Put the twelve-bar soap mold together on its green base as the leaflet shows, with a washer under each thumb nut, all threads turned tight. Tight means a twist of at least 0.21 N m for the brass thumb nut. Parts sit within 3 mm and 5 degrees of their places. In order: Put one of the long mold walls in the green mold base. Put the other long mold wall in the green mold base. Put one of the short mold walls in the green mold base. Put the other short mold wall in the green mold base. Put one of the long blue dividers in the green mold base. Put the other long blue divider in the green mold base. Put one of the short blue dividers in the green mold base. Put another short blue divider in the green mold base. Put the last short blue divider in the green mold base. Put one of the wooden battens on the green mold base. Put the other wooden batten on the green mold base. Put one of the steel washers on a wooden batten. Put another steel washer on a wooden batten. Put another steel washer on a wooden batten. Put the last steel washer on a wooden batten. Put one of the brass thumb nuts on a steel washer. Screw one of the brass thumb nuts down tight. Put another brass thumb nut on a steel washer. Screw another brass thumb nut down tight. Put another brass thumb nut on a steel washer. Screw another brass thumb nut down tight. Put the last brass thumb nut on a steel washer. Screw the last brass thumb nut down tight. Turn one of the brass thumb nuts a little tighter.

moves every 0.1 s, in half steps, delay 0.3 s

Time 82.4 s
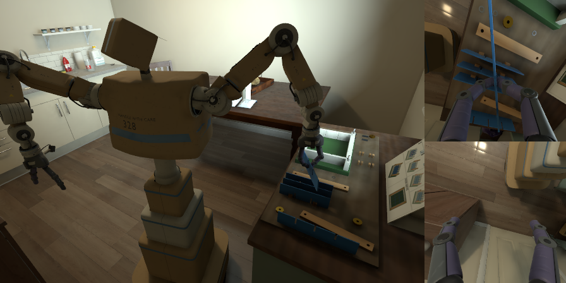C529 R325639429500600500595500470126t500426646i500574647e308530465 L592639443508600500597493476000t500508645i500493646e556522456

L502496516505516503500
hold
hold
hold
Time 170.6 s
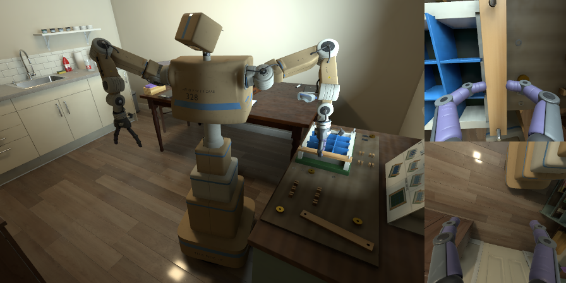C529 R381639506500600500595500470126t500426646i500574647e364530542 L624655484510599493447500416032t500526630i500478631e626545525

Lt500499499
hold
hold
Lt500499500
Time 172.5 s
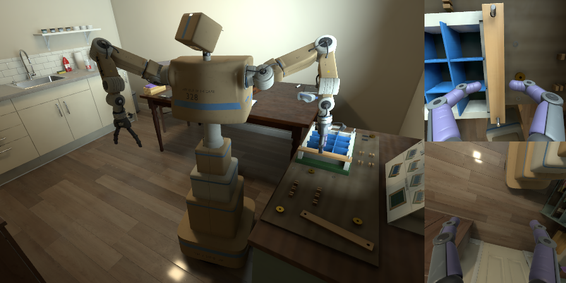C529 R381639505500600500595500470126t500426646i500574647e364530539 L624649482509599493446499416045t500531630i500469631e624541525

B539503500
B544503500
B547503501
B551504501
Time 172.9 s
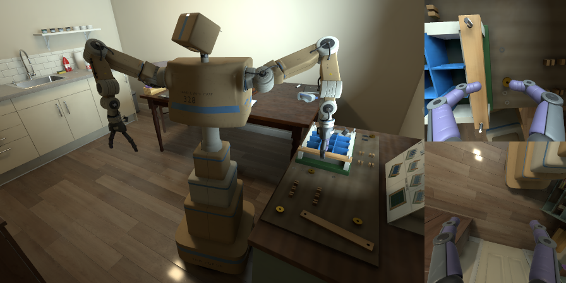C529 R378639491500600500595500470126t500426646i500574647e361530526 L620649469509599493447499415045t500531630i500469631e621541512

B551504501
B551504501
B549503501
B546503500
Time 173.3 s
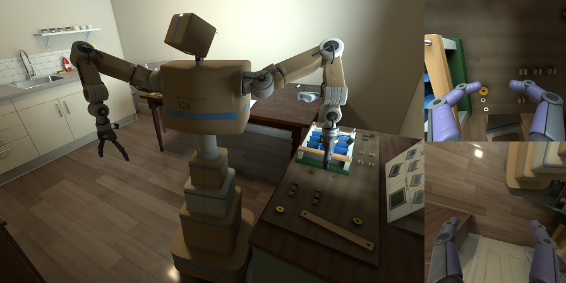C529 R373639470500600500595500470126t500426646i500574647e356530506 L616649449510599493447500415045t500531630i500469631e616541492

B542503500
B539503500
B533502501
B525502501
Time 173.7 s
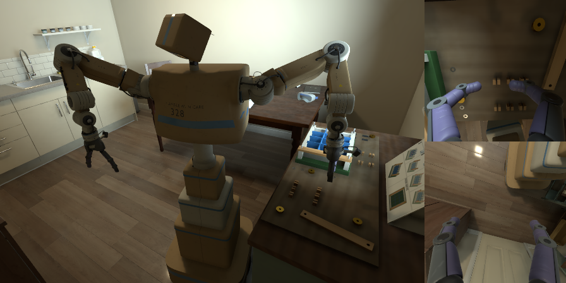C529 R369639451500600500595500470126t500426646i500574647e351530487 L611649430510599493447500415045t500531630i500469631e611541474

B517502500
L499498504498500499500 B509501500
L499498504
hold
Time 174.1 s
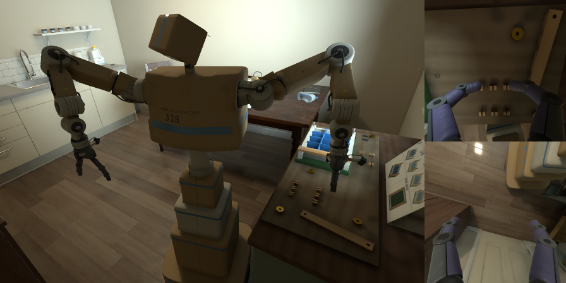C529 R366639439500600500595500470126t500426646i500574647e349530475 L609649419510599494447500415045t500531630i500469631e609541463

hold
hold
hold
hold
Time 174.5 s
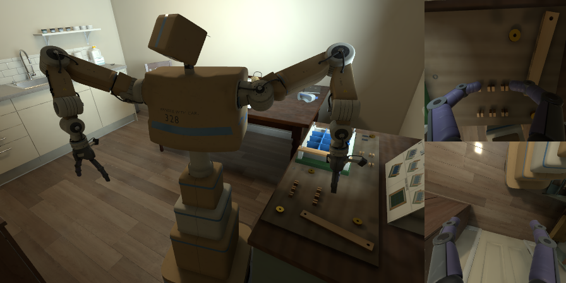C529 R366639439500600500595500470126t500426646i500574647e349530474 L609649418510599493447499415045t500531630i500469631e609541462

hold
L492506480501504503500
L484516455502508504500
L477526434505512506500
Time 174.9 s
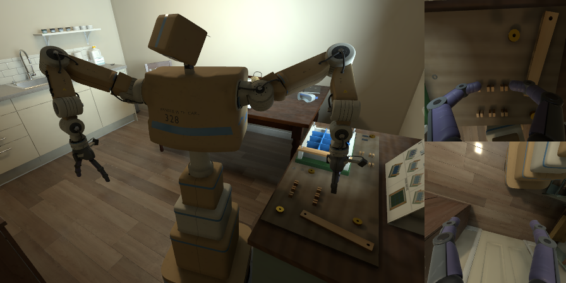C529 R366639439500600500595500470126t500426646i500574647e349530474 L609649418510599493447499415045t500531630i500469631e609541462

L470532419507514507500
L468534413506514509500
L471532415504514508500
L475526430504514505500
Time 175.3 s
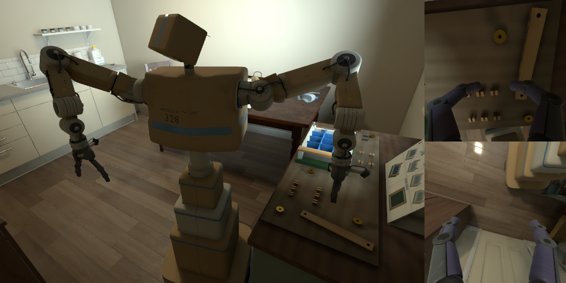C529 R366639439500600500595500470126t500426646i500574647e349530474 L604654405505600496441500420045t500531630i500469631e611550449

L478520447502510504500
L486510471502506501500
L494500491500502500500
hold
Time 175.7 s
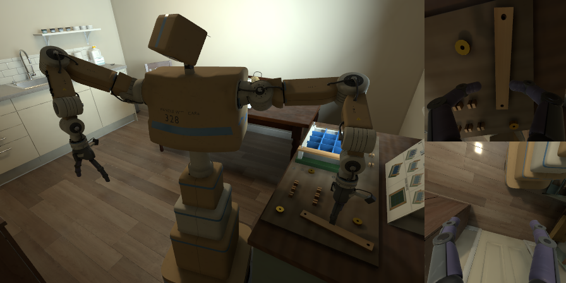C529 R366639439500600500595500470126t500426646i500574647e349530474 L599661390500600500434500425045t500531630i500469631e611563435

hold
L501510503
L502524501
L500530500
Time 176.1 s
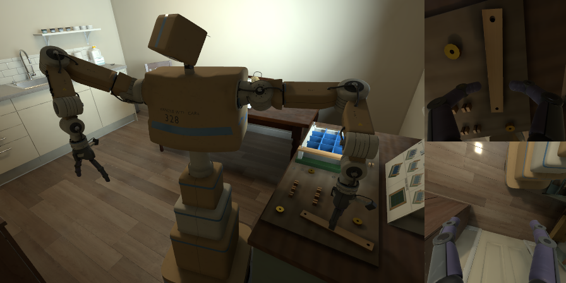C529 R366639439500600500595500470126t500426646i500574647e349530475 L598661388500600500433500426045t500531630i500469631e610565433

L499528502
L499526504
L499524502
L499520502
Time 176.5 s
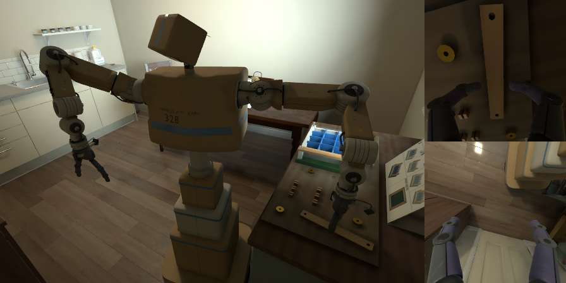C529 R366639439500600500595500470126t500426646i500574647e349530474 L598667388499600500433500426045t500531630i500469631e610567431

L499516502
L499508502
hold
L499498504
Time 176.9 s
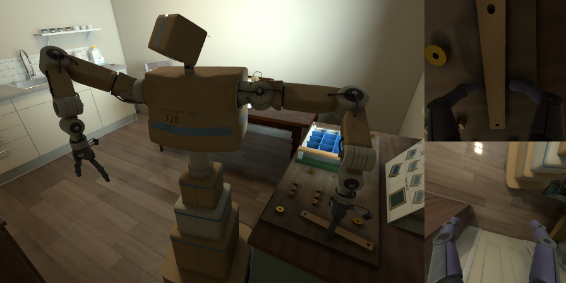C529 R366639439500600500595500470126t500426646i500574647e349530474 L598673388500600500433500426045t500531630i500469631e609570430

hold
hold
hold
hold
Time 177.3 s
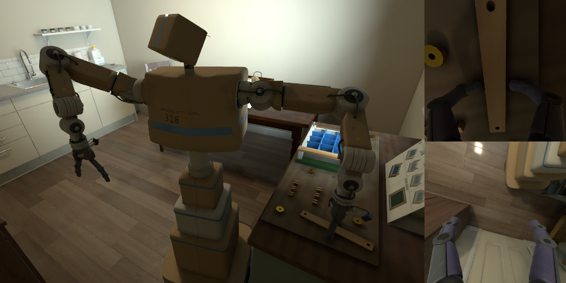C529 R366639439500600500595500470126t500426646i500574647e349530474 L598673388500600500433500426045t500531630i500469631e609570430

L499496502
L498496499
hold
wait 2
Lt500493500i500505500
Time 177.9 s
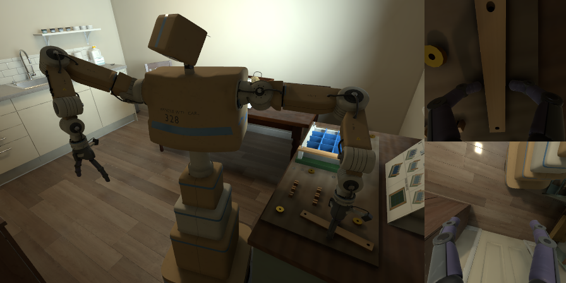C529 R366639439500600500595500470126t500426646i500574647e349530474 L598673388500600500433500426045t500531630i500469631e609570430

hold
Li500505500
Lt500497500i500505500
Li500505500
Lt500503500i500501500
Lt500498498i500507497
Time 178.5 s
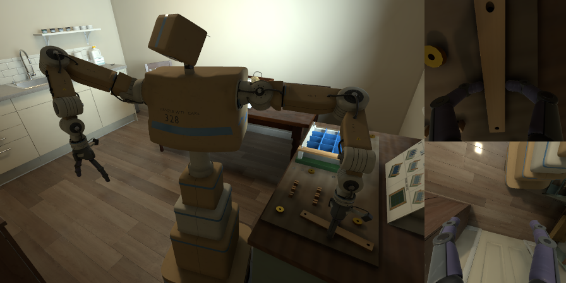C529 R366639439500600500595500470126t500426646i500574647e349530474 L598673388500600500433500426033t500524630i500474631e609570430

Lt500492496i500514493
Lt500488494i500519490
hold
L499486504t500487494i500519491
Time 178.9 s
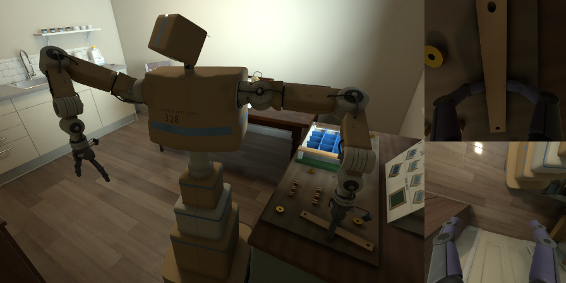C529 R366639439500600500595500470126t500426646i500574647e349530474 L598673388500600500433500426029t500524629i500478630e609570430

L499468504
L499446502
L499430502
L499422502
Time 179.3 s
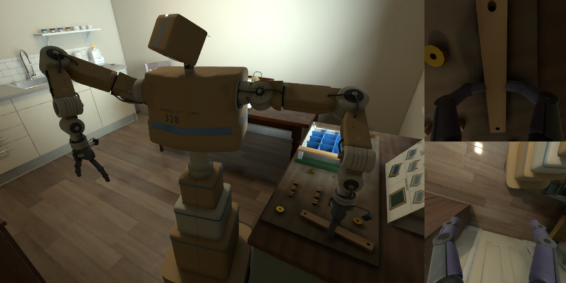C529 R366639439500600500595500470126t500426646i500574647e349530474 L598671388500600500433500426028t500523629i500479630e609569431

L499420502
L499424502
L501424503
L501438503
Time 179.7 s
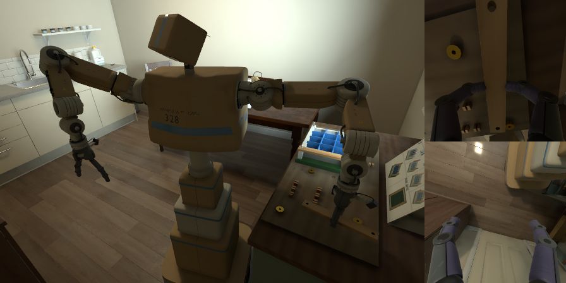C529 R366639439500600500595500470126t500426646i500574647e349530474 L598656388500600499433499426028t500523629i500479630e611562435

L498468503
hold
hold
hold
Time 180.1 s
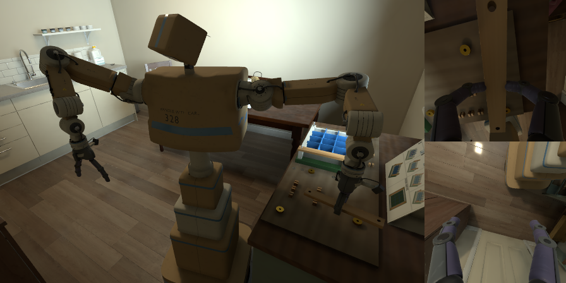C529 R366639439500600500595500470126t500426646i500574647e349530474 L598644388500600499433499426028t500523629i500479630e611559437

hold
hold
B496499500
B488498500
B478497500
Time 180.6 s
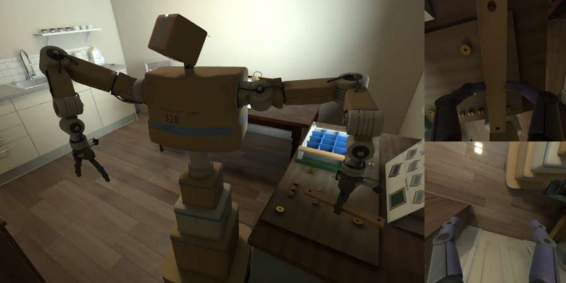C529 R366639439500600500595500470126t500426646i500574647e349530474 L598644388500600500433500426028t500523629i500479630e611559437

B470495500
B462494501
B454493501
B447492500
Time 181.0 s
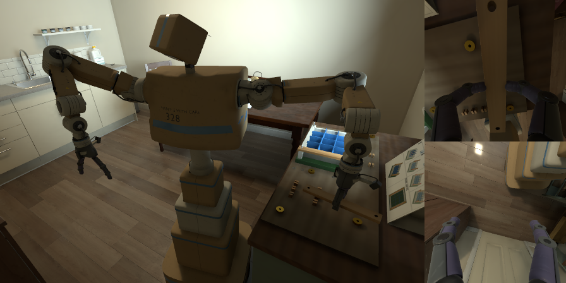C529 R367639447500600500595500470126t500426646i500574647e350530483 L599644396500600500433500426028t500523629i500479630e612559446

B442491500
B437490501
B432489501
B430489501
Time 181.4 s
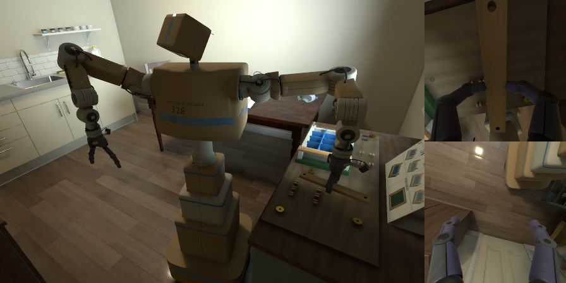C529 R370639468500600500596500470126t500426646i500574647e353530504 L602644417500600500433500426028t500523629i500479630e615559467

B428488501
B429488501
B429489500
B432490500
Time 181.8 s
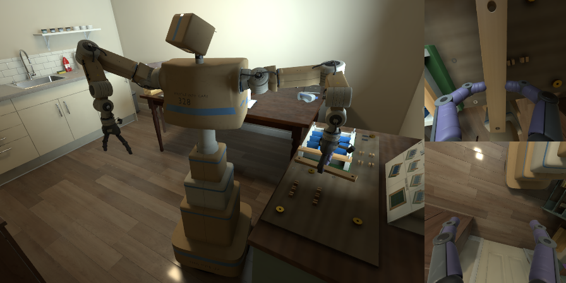C529 R375639498500600500596500471126t500426646i500574647e357530533 L607644447499600500433499426028t500523629i500479630e619559496

B435490501
B440490501
B444491501
B452492500
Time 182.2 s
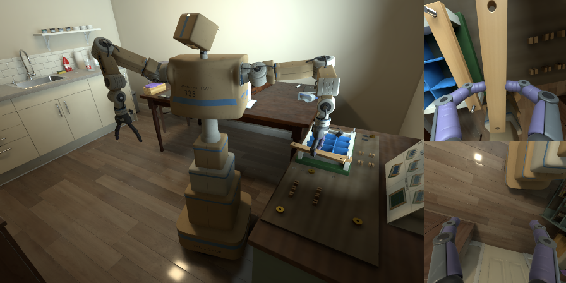C529 R379639526500600500596500471126t500426646i500574647e361530561 L611644476500600500433499425028t500523629i500479630e623560525

B460494500
B467495500
B476496500
B485497500
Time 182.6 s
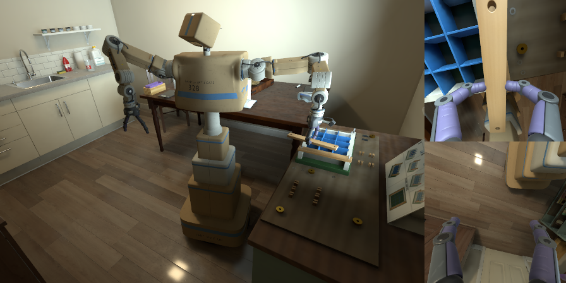C529 R382639547500600500596500471126t500426646i500574647e364530582 L614644498500600500433499425028t500523629i500479630e626560546

B494499500
hold
hold
L518494517500498500500
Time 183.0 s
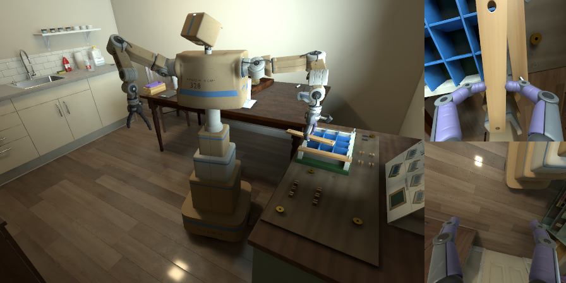C529 R382639555500600500596500471126t500426646i500574647e365530589 L615644505500600500433499425028t500523629i500479630e627560553

L537492538500496500500e502456533
L556490553500494500500e496434541
L569488559500494500500
L575486561500494500500
